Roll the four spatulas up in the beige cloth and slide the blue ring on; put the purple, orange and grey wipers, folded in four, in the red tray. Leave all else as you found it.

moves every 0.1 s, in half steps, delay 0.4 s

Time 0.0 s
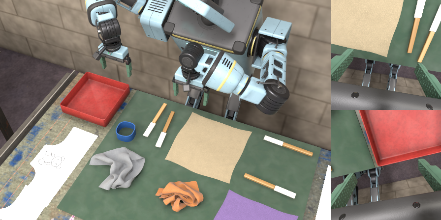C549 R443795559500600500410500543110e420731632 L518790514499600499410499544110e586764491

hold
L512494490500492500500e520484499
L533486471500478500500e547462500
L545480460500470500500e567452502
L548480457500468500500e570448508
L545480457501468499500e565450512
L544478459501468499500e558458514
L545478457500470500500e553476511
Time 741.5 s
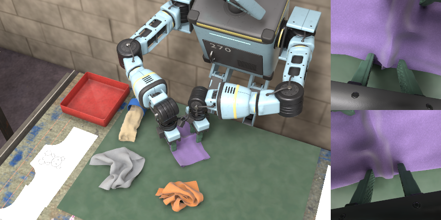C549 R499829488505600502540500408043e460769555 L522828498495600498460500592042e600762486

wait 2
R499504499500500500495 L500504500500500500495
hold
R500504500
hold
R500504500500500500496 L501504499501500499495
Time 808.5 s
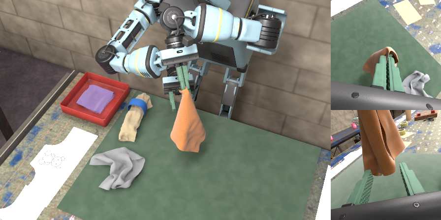C549 R511775488512517402401500487049e436789571 L512732472517574435403501476002e576713515

R501504476
R501504476
R502504477
R504504479
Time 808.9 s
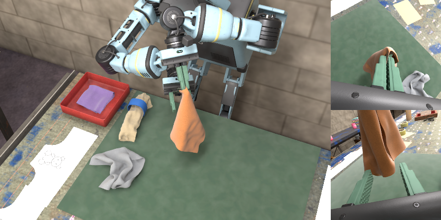C549 R511775486513517402401500487049e436789571 L512732472517574435403501476002e576713515

R502504477
R501504479
R501502487
hold
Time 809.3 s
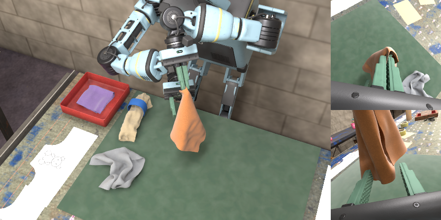C549 R511776481512517402401500488049e438789569 L512732472517574435403501476002e576713515

hold
R500500500500500500493
R500500500
hold
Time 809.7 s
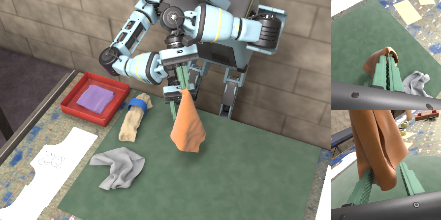C549 R512776478512517402401500487049e440789568 L512732472517574435403501476002e576713515

hold
R500500500500500500491
hold
R500500500500500500492
hold
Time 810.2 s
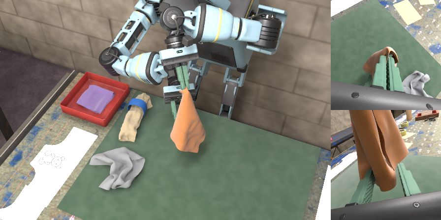C549 R512776478512517402401500487042e440789568 L512732472517574435403501476002e576713515

hold
hold
R500500500500500500490
R500500500500500500490
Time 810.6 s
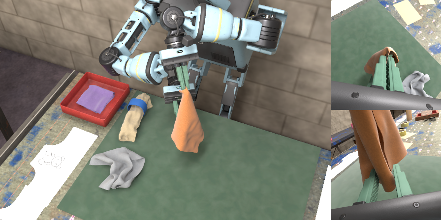C549 R512776478512517402401500487025e440789568 L512732472517574435403501476002e576713515

hold
hold
R500500500500500500493
hold
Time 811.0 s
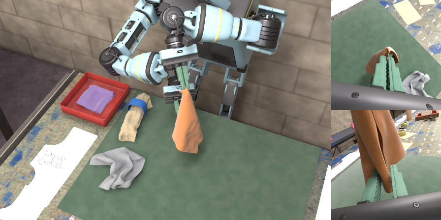C549 R512776478512517402401500487015e440789568 L512732472517574435403501476002e576713515

hold
R500500500500500500503
R500500500500500500495
hold
hold
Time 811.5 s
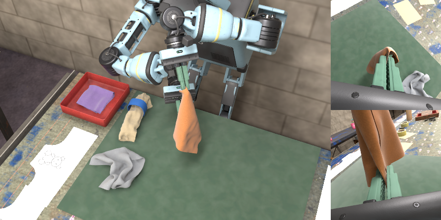C549 R512776478512517402401500487006e440789568 L512732472517574435403501476002e576713515

hold
hold
hold
hold
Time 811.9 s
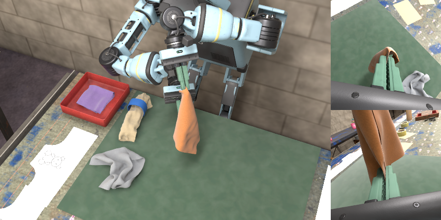C549 R512776478512517402401500487003e440789568 L512732472517574435403501476002e576713515

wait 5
R501500501 L501500499501498501500
R505502510504498501500 L507506498506492505500
R509504517511498502500e493482496 L516514498510488507500
R512504519514498502500 L520516499513486507500
R512504519511496502500 L520516499514484508500
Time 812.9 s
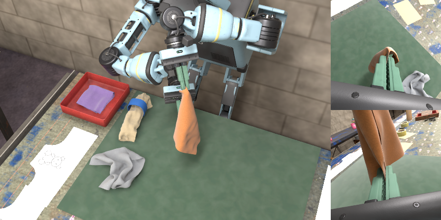C549 R512776478512517402401500487003e440789568 L512732472517574435403501476002e576713515

R512502519511496502500 L518516498514484508500
R512504519511496502500 L516516498513486507500
R513504521511496502500 L517514499513486507500
R513504521513496501500 L520514499513484507500e513498498
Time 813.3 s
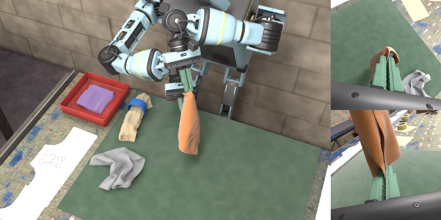C549 R514777481514525404401500486003e440786567 L515734472518580443406498467002e577715513

R512504519514496502500 L518516498513484507500e513490504
R511504521513496504500 L517514499513484507500e511498500
R511504521511496502500 L517514499514484508500e511506494
R512502519511496502500 L517514499514486508500
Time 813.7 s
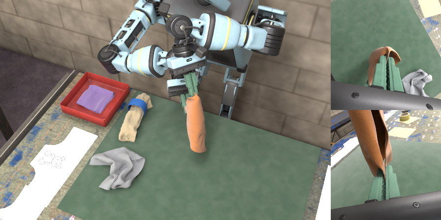C549 R516778485516532407401499483003e440784566 L518737472519586452409497458002e579717511

R513504521511496502500 L518516498513486507500
R513504521511496502500 L517516499513484507500e514506494
R512504519513496501500 L517514499513484507500e516498498
R511502521513496501500 L517512499513486507500e516500498
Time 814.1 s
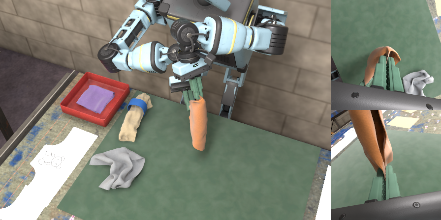C549 R519779490518542411402499480003e440782565 L523741471519592465416497446002e582716511

R512504522511496502500 L517514499513486507500
R512504519511498502500 L517516499512484508500
R515502519513498504500 L520516502510482510500
R516500521513496504500 L524516509507482510500
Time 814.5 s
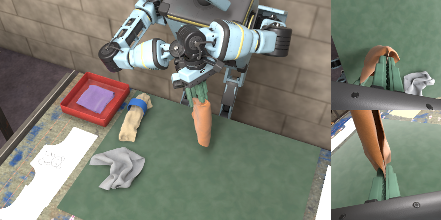C549 R521779495520550416403500477003e441779564 L526744471517596477423499436002e585718509

R516500521513496504500e511480491 L526516510505482510500
R516500521513496504500 L526516510505482510500
R518502519511496505500 L526518510505482510500
R518502519510496504500 L526518510505482510500
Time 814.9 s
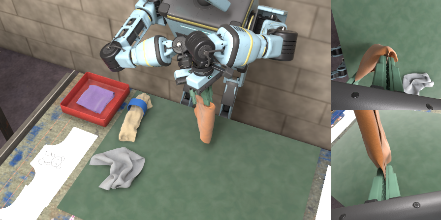C549 R524780499520558421403500475003e443777562 L531748471513598487431500427002e589720507

R518500519511496502500 L526516510507482510500
R516500521513496504500 L526516510507482510500
R516500521513498504500 L524518509505482510500
R516500521513498504500 L524516509505482510500
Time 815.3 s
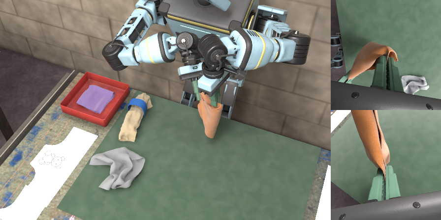C549 R528780504520566428404499472003e446774560 L536752474507599491442497419002e600722506

R516498521513496504500 L526516510505482510500
R516498521513496504500 L526516510505482510500
R518500522511496505500 L524518509505482510500
R518500519510496504500 L524518509505482510500
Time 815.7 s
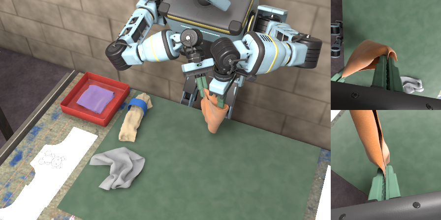C549 R532780509520573434404499470003e450772558 L542756476500600496454497411002e609726505

R518500519511496502500 L524516509506482508500
R516500521513498504500 L524516509507482510500
R516500521513496504500e515478492 L524516509506482511500e546512513
R518500522513496504500e511472494 L526516510505482510500
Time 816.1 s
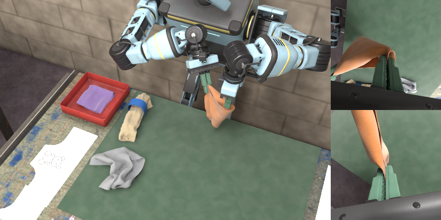C549 R535780513519579441405499468003e455769556 L547759478494600499465496406002e619729505

R516498524513496504500e513474495 L526514510505482510500
R515498519511496502500e511474497 L522514509505484510500
R509500511506498503500e504486498 L513510504503490506500
L504504501
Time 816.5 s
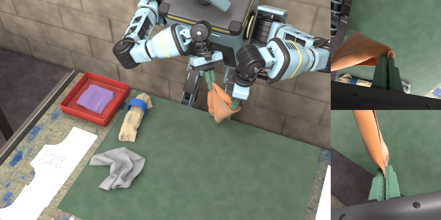C549 R539780518518585450406499465003e459766554 L553763480485599502481499402002e628733507

hold
hold
hold
hold
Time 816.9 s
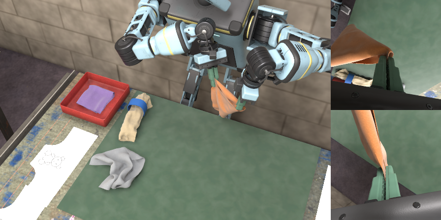C549 R542780521517588456407500464003e461761553 L557766481479598503490501400002e636736509

hold
hold
hold
hold
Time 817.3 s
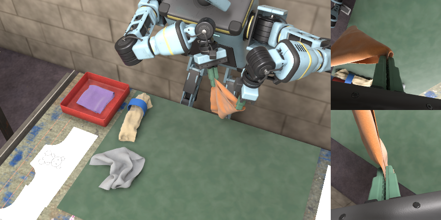C549 R542780521517588456407500464003e461761553 L557765482479598503490501401002e636736510

hold
R496510499 L497510497
R494520497503500500500 L494520497500498500500
R493524496 L493524496
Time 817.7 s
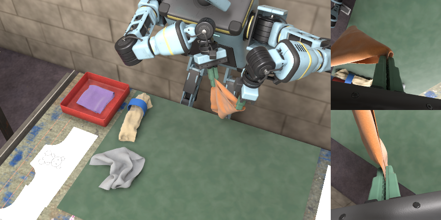C549 R542780521517588456407500464003e461761553 L557765481479598503490501401002e636736510

R491522497503500500500 L494522495500498500500
R491522497501500501500 L493522496500496500500
R491522497501500501500 L493524496
R493522499 L493522496
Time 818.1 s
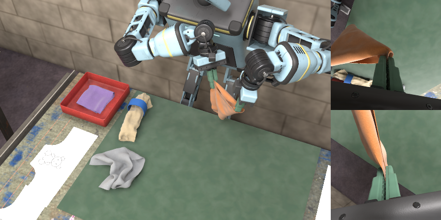C549 R541782521517589457407500464003e460763554 L556768481479598503490501400002e636737509

R490522499503500500500 L491520495500498500500
R484516496504498501500 L486516492499498499500
R478512491503498503500 L478512491
R476510491503500503500 L474510490
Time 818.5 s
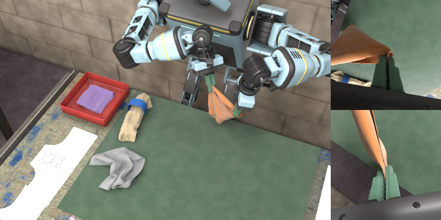C549 R539788520516589458407500464003e458766554 L555773480479598502492501400002e635739508

R476508491504500501500 L474510490499500499500
R474508490 L477510489500500497500
R474508490503500500500 L476508491
R473508491504500501500 L476508491
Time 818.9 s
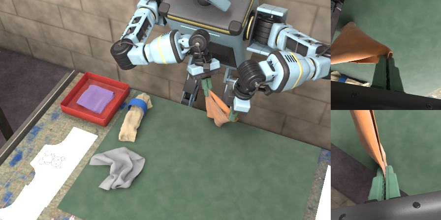C549 R535791519515591460407500464003e456768555 L551777478480598502493500400002e632739507

R476508491 L474508490499498499500
R476510491503500503500 L474508490
R476510491503500503500 L476510491500500497500
R477516492506500500500 L476516491500500497500
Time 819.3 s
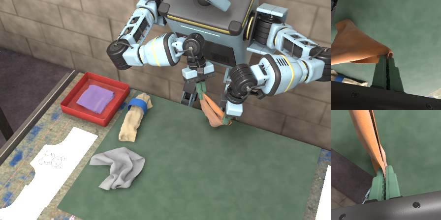C549 R529793517515592463407500464003e452770557 L545779476481598502493500400002e627739504

R477522492507500498500 L474522490500500497500e471500492
R476524491507500498500 L473524488500500497500e469498493
R478522491507500498500 L473524488498500496500
R480522492507498498500 L474524490
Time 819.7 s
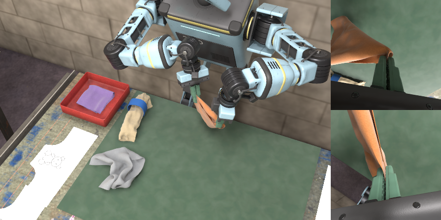C549 R524795515514593465407500464003e449771559 L539781474483599501493500400002e620739502

R477524492507498498500 L474526490500500497500
R477522492507500498500 L473524488500500497500
R477524492508500497500 L471526490498500496500
R478524491508500497500 L473524491498498496500
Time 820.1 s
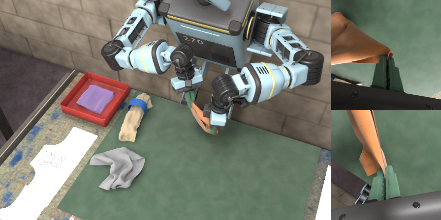C549 R520800513515594470407503464003e445774561 L534785472485599501493500400002e613739500

R478522491507500498500 L474524490500498497500
R480520492506500500500 L476524488500500497500
R481518494506500500500 L476524491
R481518494506498500500 L474524492500500497500
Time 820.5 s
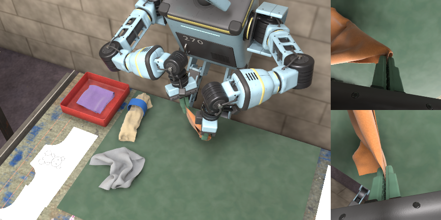C549 R514806511517596477407507464003e443777563 L527792469488599501493500400002e606741499

R481518494506498500500 L476524491498500496500
R481518494506500500500 L477524489
R483518495504500498500 L477524489500500497500
R483518492506500500500 L476524491500500497500
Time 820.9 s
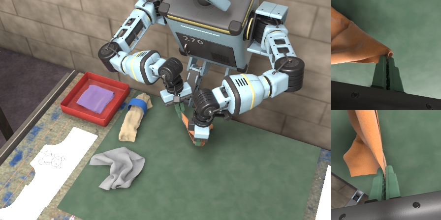C549 R509810509517597481407509464003e441779564 L522797467491600501493500400002e599744498

R481518494506498500500 L474524492
R483518495506498500500 L476524491500500497500
R481516494506500500500 L477522489498500496500
R483516492506500500500e496498502 L476524491e461508507
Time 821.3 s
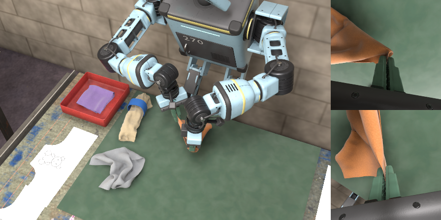C549 R506815508518597485407511464003e440781565 L516803465493600501493500400002e591747497

R484516493504500498500 L477524492500498497500
R490510496 L486512495
hold
hold
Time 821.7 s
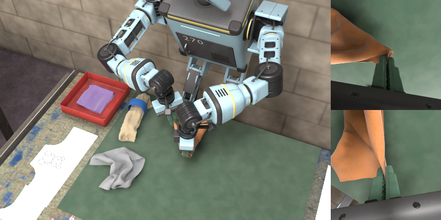C549 R501818506518598490408513464003e439783566 L511808463496600500493500400002e583750498

hold
hold
R494500497500498506500 L493508496
R489502495502498510500 L486516495500500497500
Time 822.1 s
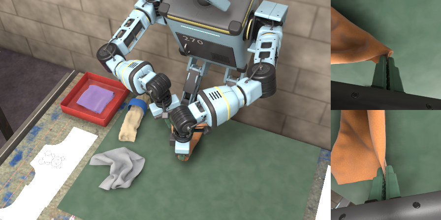C549 R500820505518598492408514464003e439783567 L508811462497600500494500400002e578751499

R486504495500500511500 L483518495
R486504495500500511500 L484518493
R487502496500500511500 L484518493499500499500
R487502496499500513500 L484518493
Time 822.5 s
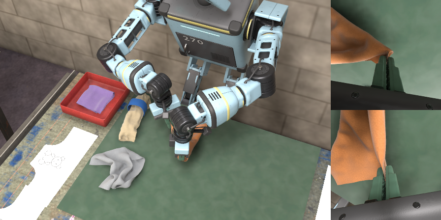C549 R499820505515598492407511464003e439782566 L507812461497600501494500400002e577751499

R486504495498500511500 L483518492
R487504493499500510500 L483518492499500499500
R487504493500500511500 L483518492500500497500
R489504495500498511500 L484518493
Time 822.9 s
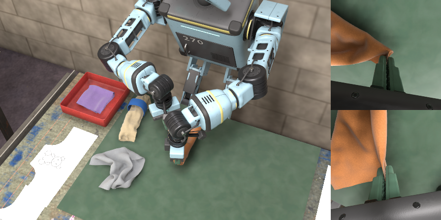C549 R496821504507599492407503464003e440780565 L503816460498600500493500400002e571755500

R496506499499498510500 L487514496
R503508503500500508500 L491514497
R507512504500500508500 L496514499
R509512503500500508500 L496514499
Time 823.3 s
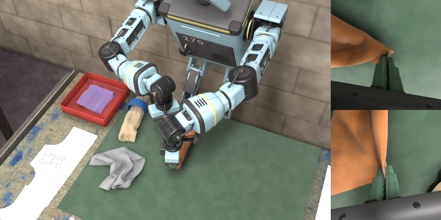C549 R493822503498600491407495464003e441779564 L500820458500600501493501400002e563758503

R509512503500500506500 L494512497
R509512503502500504500 L496512499
R507512504503500497500 L497510500
R510510504505500491500 L499506499
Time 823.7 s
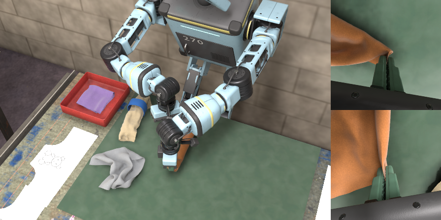C549 R493824503492599491407489464003e443778563 L498823458500600500493500400002e559761505

R511512505505500489500 L499504499
R511514505505500489500 L500504500
R507510504503500491500
hold
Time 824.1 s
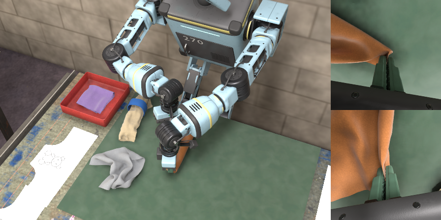C549 R495826503490599492408488464003e445779562 L497825458500600500493500400002e557763506

hold
R503506503504500496514 L500500500500500500515
R503502503505500491511 L499500499500500500508
R497502500 L500500497
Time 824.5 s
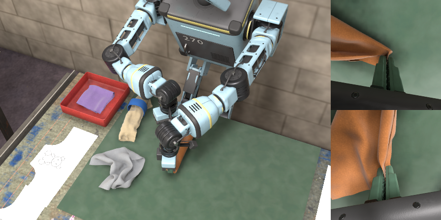C549 R497827504497600494407495464003e445781563 L497826458500600500493500400002e557764506

R491498497501500499506 L500500497500500500504
R491500497 L501500496
R490500496500500500511 L501500496500500500505
R490500496 L503500497
